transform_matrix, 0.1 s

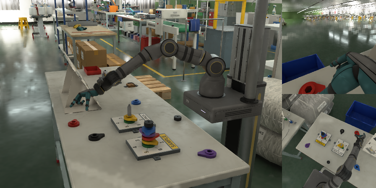R 758 -68 72, 54 49 -68, 67 -75 0, 57, tips 12 -9 104, 12 86 105, 5 36 63. Base. Camera 942 1252 585, -34 -88 -32, -93 36 0
matrix: 0.510 0.666 0.544 0.758 0.454 -0.746 0.488 -0.068 0.731 -0.002 -0.682 0.072; gripper: 0.057; thumb: 0.012 -0.009 0.104; index: 0.012 0.086 0.105; middle: 0.005 0.036 0.063
base: 0.000 0.000 0.000

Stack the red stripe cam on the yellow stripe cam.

matrix: 0.508 0.670 0.541 0.752 0.456 -0.742 0.491 -0.067 0.730 -0.003 -0.683 0.056; middle: 0.005 0.036 0.062
